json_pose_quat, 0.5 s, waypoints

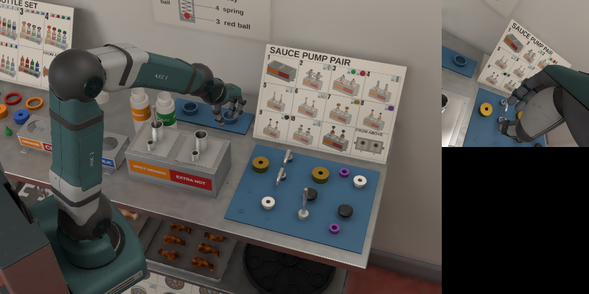R 523 108 283, 0 1 -100, 98 19 0, 26, tips 15 26 124, 22 67 126, 4 68 125. Base. Camera -166 -826 1350, 41 57 -71, 80 -61 -3
{"arm": {"position": [0.523, 0.108, 0.283], "rotation": [0.002, -0.638, -0.770, -0.003], "gripper": 0.026, "thumb": [0.015, 0.026, 0.124], "index": [0.022, 0.067, 0.126], "middle": [0.004, 0.068, 0.125]}, "base": [0.000, 0.000, 0.000]}

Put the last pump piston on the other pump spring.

{"arm": {"position": [0.601, -0.060, 0.193], "rotation": [-0.001, -0.755, -0.655, -0.001]}}
